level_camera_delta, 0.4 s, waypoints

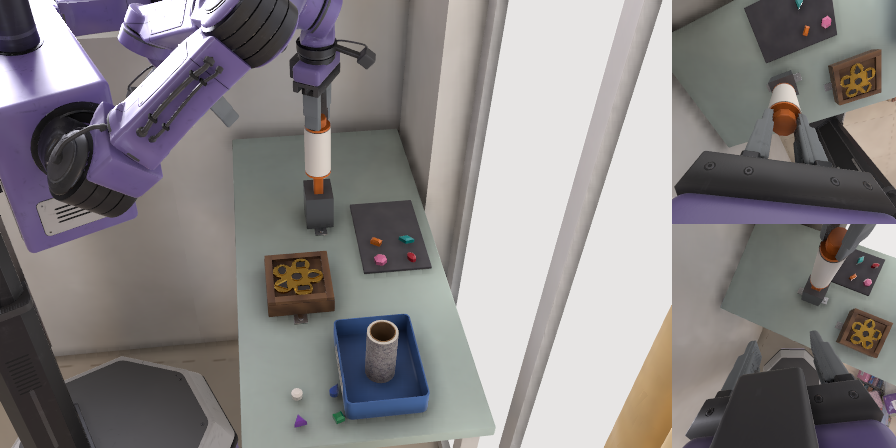R -206 708 1106, 38 87 33, 65 0 -76, 68. L -29 737 1122, 0 100 0, -40 0 -92, 30. Base. Camera 980, 0 66 75, 100 -1 0

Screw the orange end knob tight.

R500500500 L500500500500550500470 B500500500
